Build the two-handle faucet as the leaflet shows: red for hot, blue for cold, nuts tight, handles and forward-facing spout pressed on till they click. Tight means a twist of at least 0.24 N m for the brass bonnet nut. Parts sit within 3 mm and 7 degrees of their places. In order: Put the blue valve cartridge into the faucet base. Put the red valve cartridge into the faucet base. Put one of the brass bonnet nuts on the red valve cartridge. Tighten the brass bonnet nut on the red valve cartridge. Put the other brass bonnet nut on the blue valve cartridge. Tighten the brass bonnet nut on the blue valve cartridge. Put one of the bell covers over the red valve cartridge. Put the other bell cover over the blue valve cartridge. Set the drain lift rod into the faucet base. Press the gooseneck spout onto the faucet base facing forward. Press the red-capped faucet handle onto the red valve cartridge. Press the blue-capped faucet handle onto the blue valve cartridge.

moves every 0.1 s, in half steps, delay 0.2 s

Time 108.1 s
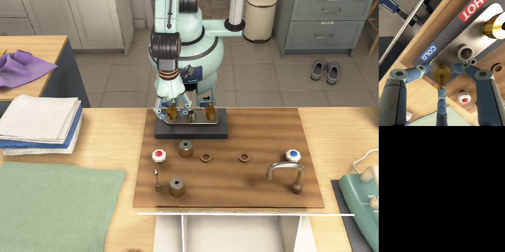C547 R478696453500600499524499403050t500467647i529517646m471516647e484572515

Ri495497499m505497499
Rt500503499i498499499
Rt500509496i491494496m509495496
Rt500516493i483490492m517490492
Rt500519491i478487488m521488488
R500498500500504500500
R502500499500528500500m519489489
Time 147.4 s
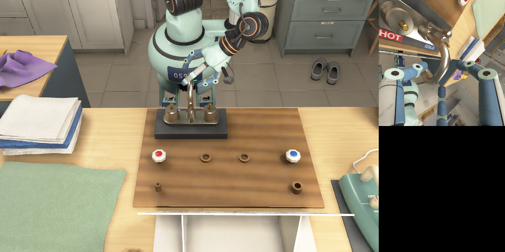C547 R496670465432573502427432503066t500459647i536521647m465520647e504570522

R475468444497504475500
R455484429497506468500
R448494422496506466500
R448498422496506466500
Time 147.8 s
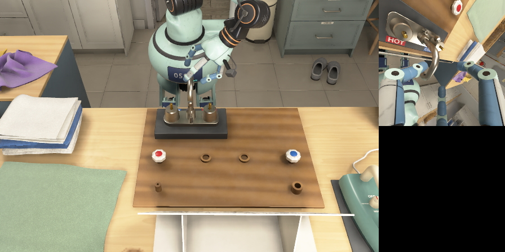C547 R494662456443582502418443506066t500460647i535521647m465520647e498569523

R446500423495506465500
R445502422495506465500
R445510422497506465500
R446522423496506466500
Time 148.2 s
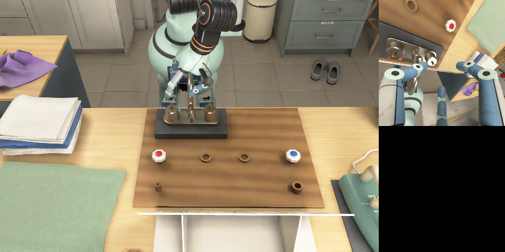C547 R483662439466594502407466511065t500460647i535521647m465520647e492572516

R452544431495504469500
R459566441498504472500
R470586457499504481500
R480594472499502488500
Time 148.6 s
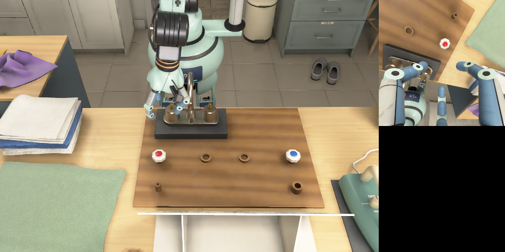C547 R472669423490599501402490515065t500460647i535521647m465520647e483581503

R490590485497502492500
R494580492
R497562495498500497500
R498544497
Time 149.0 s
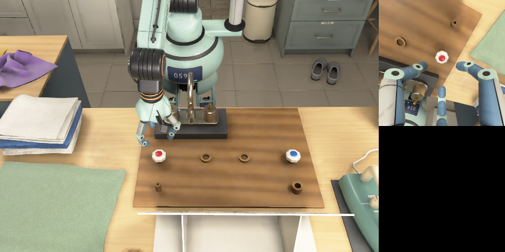C547 R468688417498600500402498517065t500460647i535521647m465520647e480590494

R500522500
R500508500500500500500
hold
hold
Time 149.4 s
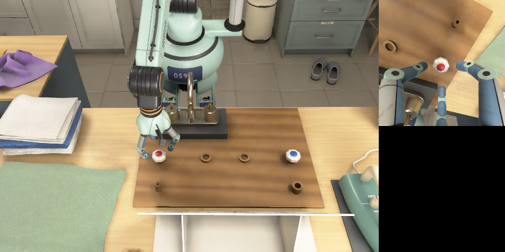C547 R468696416500600500401500517065t500460647i535521647m465520647e479592492

R503516500
R503534500
R502540499
R502536499
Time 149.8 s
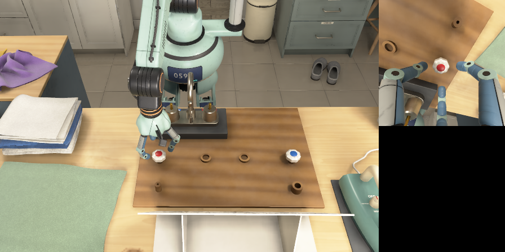C547 R468698416500600500401500517065t500460647i535521647m465520647e479594491

R501532502
R501528502
R500516500
hold
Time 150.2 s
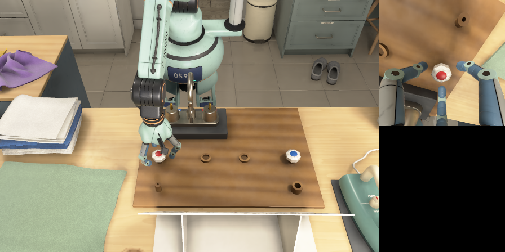C547 R468706416500600500401500517065t500460647i535521647m465520647e479597488

hold
R500500500t500506500i495497500m505497500
Rt500512500i490494500m510494500
Rt500512500i489494500m511494500
hold
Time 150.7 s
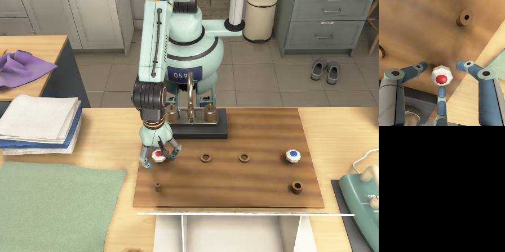C547 R468707416500600500401500517060t500463647i533519647m467519647e479597488

Rt500508497i489493496m511493496
Rt500519492i477486488m524486488
Rt500529484i466480476m535479475
Rt500531483i464480474m537478473
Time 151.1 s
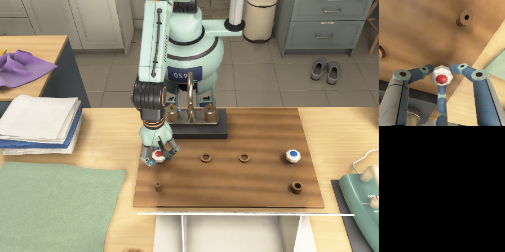C547 R468707416500600500401500517039t500473646i523513646m476514646e479597488

R500496500t500530484i465480475m536478474
R500480500
R500460500
R504438502
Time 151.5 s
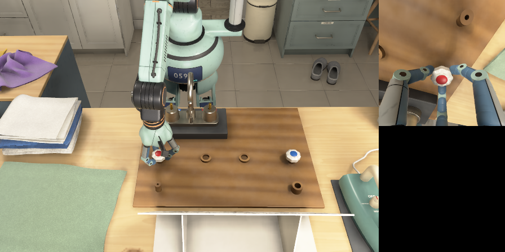C547 R468707416500600500401500517037t500474645i522513645m477514646e479597489

R506420505
R510404508
R512396511
R525400522
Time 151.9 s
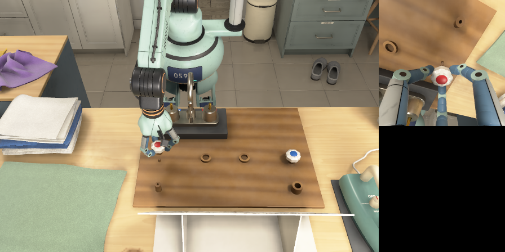C547 R470689417500600499401500517037t500474645i522513645m477514646e480589495

R539410534
R555432550
R568454562
R578476570
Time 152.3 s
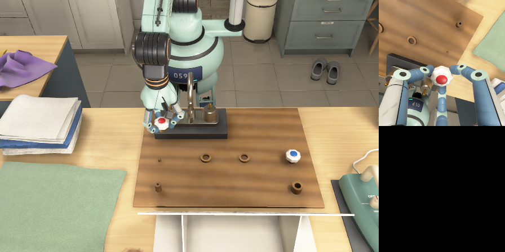C547 R476671423500600499401500517037t500474645i522513645m477514646e484578506

R581492573
R581504573
R578512570
R569526564
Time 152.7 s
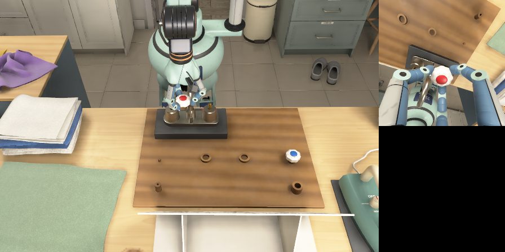C547 R493667438499600499401500517037t500474645i522513645m477514646e490570520

R558536555
R541538537
R522534521i465481476m535477474
R509520509
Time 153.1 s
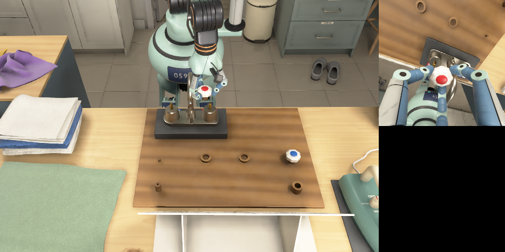C547 R508673451500600500401500517037t500474645i522513645m477514646e493568525

R501506502
hold
hold
R498514501
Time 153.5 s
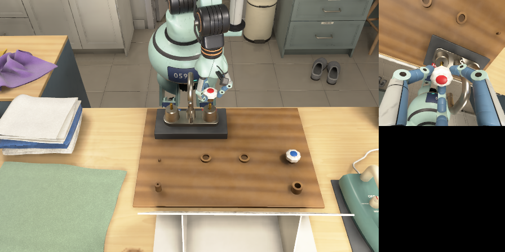C547 R509677453500600500401500517037t500474645i522513645m476514646e493568524

R498526501503498500500
R498524501
R500516500
R501516502
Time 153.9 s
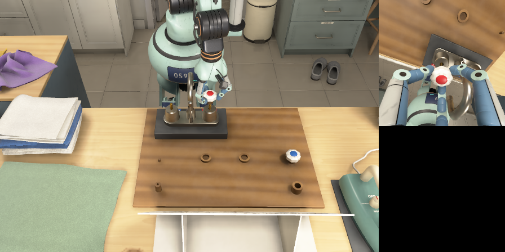C547 R509681453500600501401500516037t500474645i522513645m476514646e494569522

R500520500
R498520501
R498516501
R498512501
